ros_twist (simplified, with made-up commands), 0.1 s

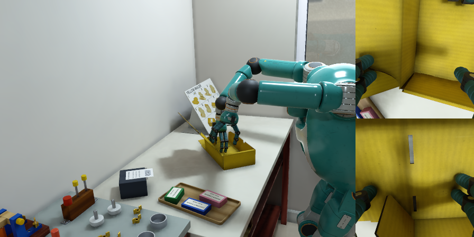R 510 -202 19, 9 5 -99, -43 90 1, 101, tips 0 -60 145, 12 60 146, -12 57 147. L 475 -35 117, 26 12 -96, -85 -44 -29, 105, tips 0 62 145, 12 -61 147, -12 -60 147. Base. Camera 394 1382 693, 20 -93 -30, -98 -18 -7

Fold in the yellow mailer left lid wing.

right_twist: {linear: {x: 0.000, y: 0.000, z: 0.000}, angular: {x: 0.00, y: 0.00, z: 0.00}}
right_gripper: {position: 0.086}
right_thumb: {thumb_x: 0.000, thumb_y: 0.000, thumb_z: 0.000}
right_index: {index_x: 0.000, index_y: 0.000, index_z: 0.000}
right_middle: {middle_x: 0.000, middle_y: 0.000, middle_z: 0.000}
left_twist: {linear: {x: -0.105, y: -0.047, z: 0.010}, angular: {x: -0.02, y: 0.16, z: -0.08}}
left_gripper: {position: 0.107}
left_thumb: {thumb_x: 0.000, thumb_y: 0.000, thumb_z: 0.000}
left_index: {index_x: 0.000, index_y: 0.000, index_z: 0.000}
left_middle: {middle_x: 0.000, middle_y: -0.010, middle_z: 0.001}
cmd_vel: {linear: {x: 0.000, y: 0.000}, angular: {z: 0.00}}
